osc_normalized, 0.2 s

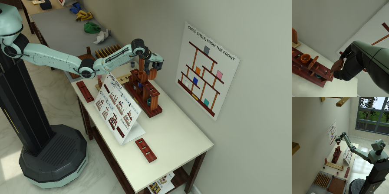R 772 347 1144, 0 0 -100, 57 82 0, 32, tips 19 21 148, 19 90 150, 8 54 75, -13 52 67. Base. Camera 1157 -763 2111, -25 65 -72, 92 39 4

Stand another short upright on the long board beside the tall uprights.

[0.005, -0.001, -0.090, 0.000, 0.000, 0.000, 0.71, 0.000, 0.000, 0.000, 0.000, 0.000, 0.000, 0.000, 0.000, 0.000, 0.000, 0.000, 0.000, 0.000, 0.000, 0.000]
